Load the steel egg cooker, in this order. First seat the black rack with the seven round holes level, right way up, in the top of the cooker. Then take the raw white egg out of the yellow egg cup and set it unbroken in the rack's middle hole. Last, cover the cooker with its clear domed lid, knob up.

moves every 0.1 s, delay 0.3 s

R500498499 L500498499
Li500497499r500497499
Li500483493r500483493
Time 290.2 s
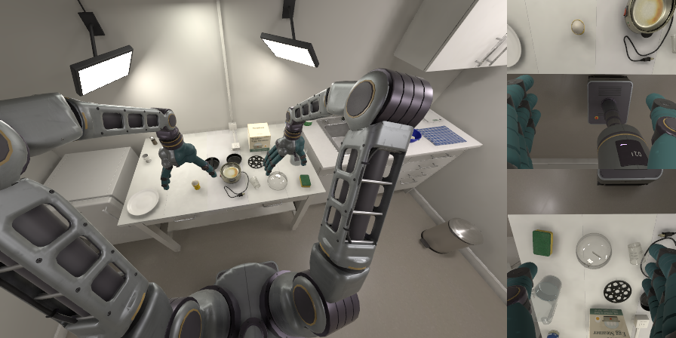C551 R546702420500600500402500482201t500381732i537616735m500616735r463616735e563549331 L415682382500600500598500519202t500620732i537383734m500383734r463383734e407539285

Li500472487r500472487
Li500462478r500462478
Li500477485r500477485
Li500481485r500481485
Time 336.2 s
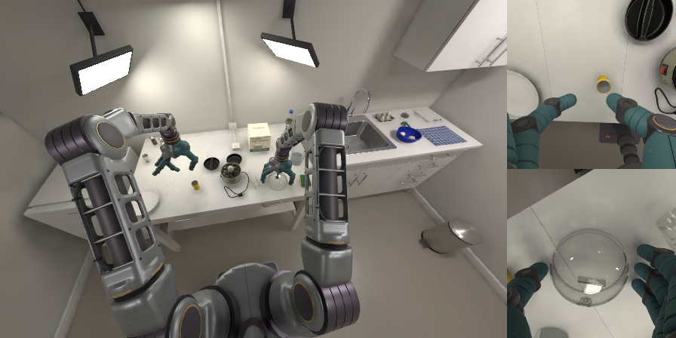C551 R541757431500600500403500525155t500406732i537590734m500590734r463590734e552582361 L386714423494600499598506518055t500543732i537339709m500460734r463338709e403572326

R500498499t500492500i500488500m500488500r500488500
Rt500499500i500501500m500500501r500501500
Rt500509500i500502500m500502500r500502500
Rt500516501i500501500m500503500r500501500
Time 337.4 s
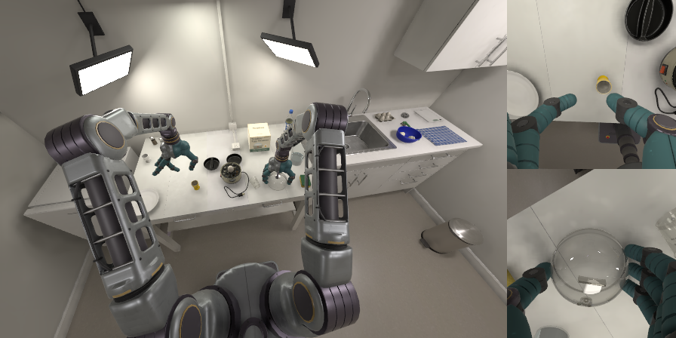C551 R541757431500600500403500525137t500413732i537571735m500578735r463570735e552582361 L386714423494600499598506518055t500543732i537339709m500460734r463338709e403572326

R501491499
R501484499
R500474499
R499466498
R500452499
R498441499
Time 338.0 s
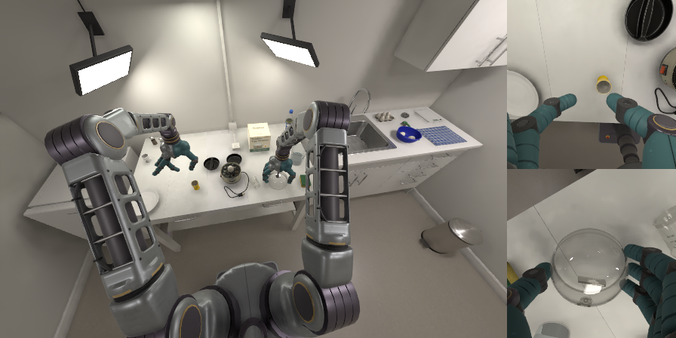C551 R541752431500600500403500525137t500413731i537571735m500578735r463570735e553579358 L386714422494600499598506518055t500543732i537339709m500460734r463338709e403572325

R487438501e493474481
R473445503
R454464506
R440482508
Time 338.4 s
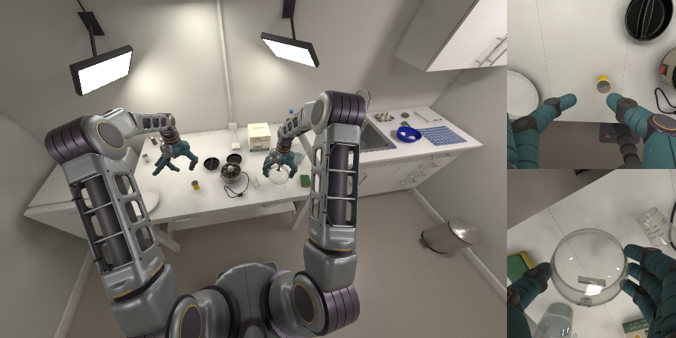C551 R539731432499600501403499525137t500413731i537571735m500578735r463570735e553566349 L386714423494600499598506518055t500543732i537339709m500460734r463338709e403572326

R432495509
R432498509
R433499508
R434498507
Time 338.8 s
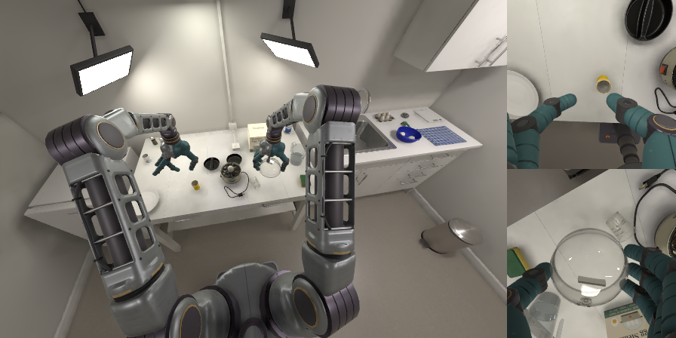C551 R518721435500600500403500526137t500413731i537571735m500578735r463570735e542565349 L386714423494600499598506518055t500543732i537339709m500460734r463338709e404572326

R434498507
R434498508 L501498499
R435499509e459525508
R440499508
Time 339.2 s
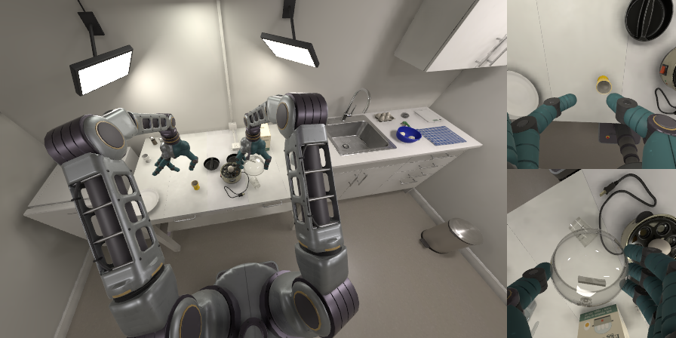C551 R491721438501600499403501525137t500413731i537571735m500578735r463570735e527571352 L386714422494600499598506518055t500543732i537339709m500460734r463338709e404572326

R450499507
R461498505
R473498503
R481498502
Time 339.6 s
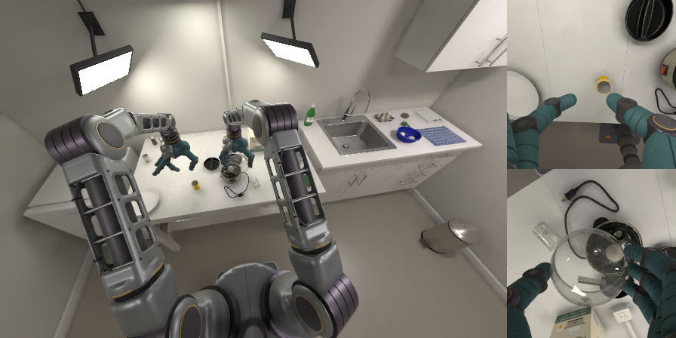C551 R466721441501600499403502525137t500413731i537571735m500578735r463570735e511581354 L387714423494600499598506518055t500543732i537339709m500460734r463338709e404572325

R491498501
R497498500
hold
hold
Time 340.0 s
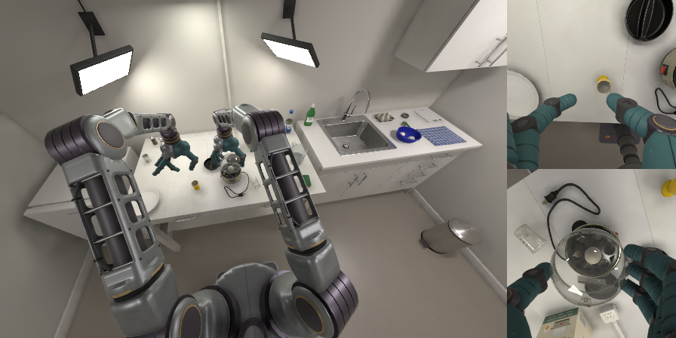C551 R457721443501600499403501525137t500413731i537571735m500578735r463570735e506585354 L387714423494600499598506518055t500543732i537339709m500460734r463338709e404572326

hold
hold
hold
R503498500
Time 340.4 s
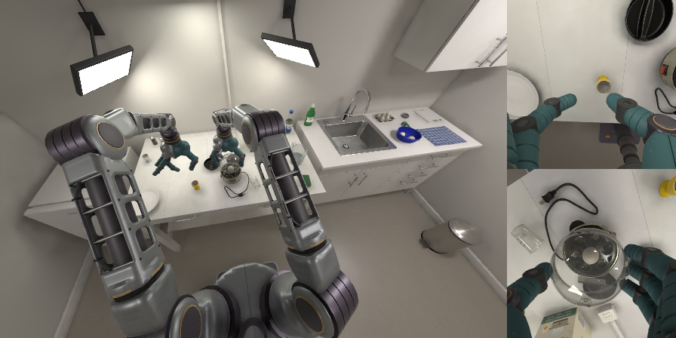C551 R456721443500600500403500525137t500413731i537571735m500578735r463570735e506584354 L387714423494600499598506518055t500543732i537339709m500460734r463338709e404572326

hold
hold
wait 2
R500511499
R498524499
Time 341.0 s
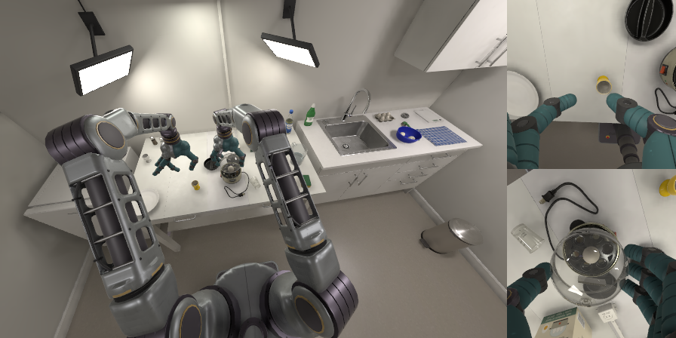C551 R457721443500600500403500525137t500413731i537571735m500578735r463570735e507584354 L387714423494600499598506518055t500543732i537339709m500460734r463338709e404572326

R499529499
R500522500
R501514499
R501510498
R501506498
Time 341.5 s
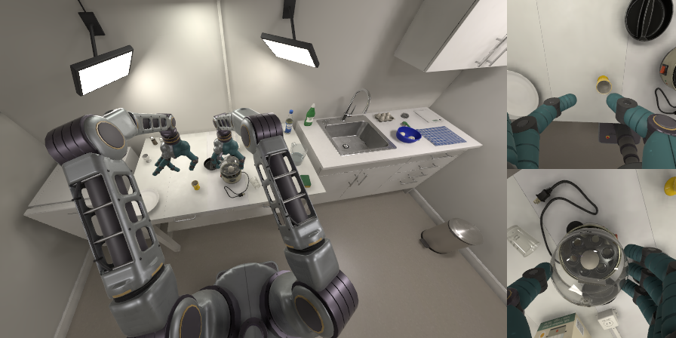C551 R456731443500600499403500525137t500413731i537571735m500578735r463570735e505590357 L387714423494600499598506518055t500543732i537339709m500460734r463338709e404572325

R501505498
hold
hold
hold
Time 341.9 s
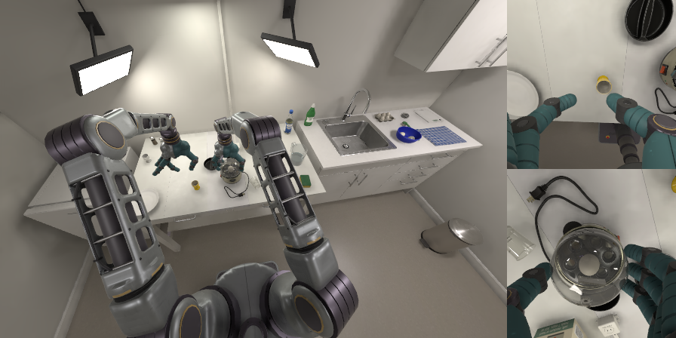C551 R456735443500600500403500525137t500413731i537571735m500578735r463570735e504592358 L387714423494600499598506518055t500543732i537339709m500460734r463338709e404572326

hold
R502500499
R502502499
R502504499
R501502499
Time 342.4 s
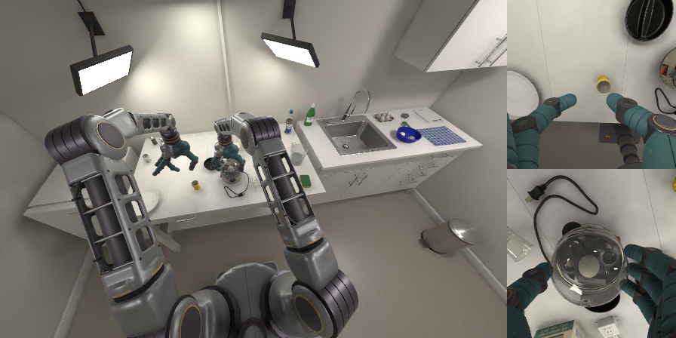C551 R456736443500600500403500525137t500413731i537571735m500578735r463570735e504592358 L387714423494600499598506518055t500543732i537339709m500460734r463338709e404572326

R501501499
R501499499501500500500
R502499498
hold
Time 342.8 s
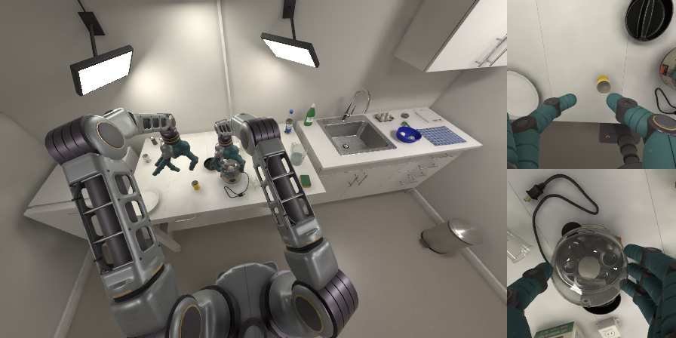C551 R456738443500600500403500525137t500413731i537571735m500578735r463570735e504593358 L387714423494600499598506518055t500543732i537339709m500460734r463338709e404572326

hold
hold
hold
hold
